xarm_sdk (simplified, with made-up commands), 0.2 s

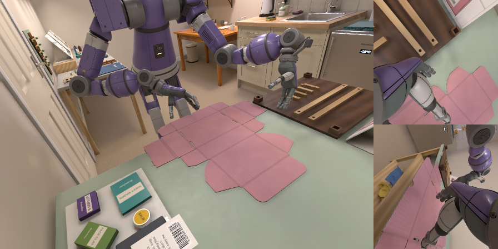R 339 -33 845, 68 -4 -73, 12 99 5, 96, tips 15 -12 123, 21 106 124, 4 106 125, -13 107 122. L 560 271 897, 17 -87 -46, -21 -49 85, 96, tips 15 12 123, 21 -105 124, 4 -106 125, -13 -107 122. Base. Camera 1016 -284 1261, -78 29 -56, 43 89 -14
right.set_servo_cartesian([339.1, -32.7, 845.5, 175.9, 42.6, 170.4])
right.set_gripper_position(850)
right.move_thumb(14.8, -12.1, 122.7)
right.move_index(21.3, 105.8, 124.2)
right.move_middle(3.6, 106.0, 125.4)
right.move_ring(-12.6, 106.7, 121.9)
left.set_servo_cartesian([560.1, 270.9, 897.0, 118.5, -15.2, 2.8])
left.set_gripper_position(850)
left.move_thumb(14.9, 12.1, 122.7)
left.move_index(21.1, -105.4, 124.3)
left.move_middle(4.0, -105.9, 124.8)
left.move_ring(-12.6, -107.2, 121.8)
base.move(0.0, 0.0, 0.0)

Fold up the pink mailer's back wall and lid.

right.set_servo_cartesian([328.6, -21.3, 841.0, 179.1, 45.9, 178.8])
right.set_gripper_position(848)
right.move_thumb(14.8, -12.2, 122.7)
right.move_index(21.4, 106.3, 124.3)
right.move_middle(3.7, 106.1, 125.3)
right.move_ring(-12.5, 106.6, 121.9)
left.set_servo_cartesian([570.8, 272.8, 901.5, 113.2, -11.6, 11.5])
left.set_gripper_position(847)
left.move_thumb(14.9, 12.2, 122.7)
left.move_index(21.1, -105.6, 124.3)
left.move_middle(4.0, -106.1, 124.8)
left.move_ring(-12.5, -106.7, 121.9)
base.move(-0.1, 0.0, 0.0)
